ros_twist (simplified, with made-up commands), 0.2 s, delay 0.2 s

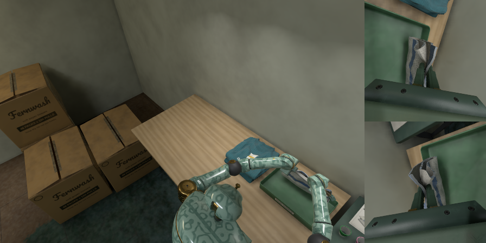R 730 -156 179, 54 1 -84, -84 -1 -54, 8. L 730 23 178, 54 1 -84, 84 0 54, 7. Base. Camera -177 -338 1428, 36 65 -67, 80 -58 -14

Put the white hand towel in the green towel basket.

right_twist: {linear: {x: -0.001, y: -0.003, z: -0.012}, angular: {x: 0.00, y: 0.00, z: 0.00}}
right_gripper: {position: 0.006}
left_twist: {linear: {x: -0.001, y: -0.001, z: -0.008}, angular: {x: 0.00, y: 0.00, z: 0.00}}
left_gripper: {position: 0.005}
cmd_vel: {linear: {x: 0.000, y: 0.000}, angular: {z: 0.00}}
